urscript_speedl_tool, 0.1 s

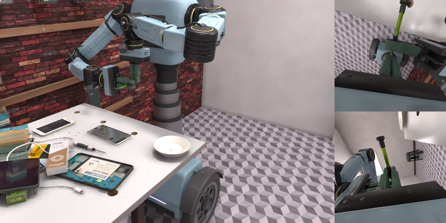R -136 308 980, 84 -1 -54, 1 100 0, 8. L -122 300 1018, 1 100 0, -84 0 55, 4. Camera 427, 0 39 92, 100 0 0

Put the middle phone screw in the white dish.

speedl(in_tool([0.000, 0.000, 0.000, 0.00, 0.00, 0.00]), a=5) # right
rq_move(255) # right
speedl(in_tool([0.000, 0.000, 0.000, 0.00, 0.00, 0.00]), a=5) # left
rq_move(252) # left
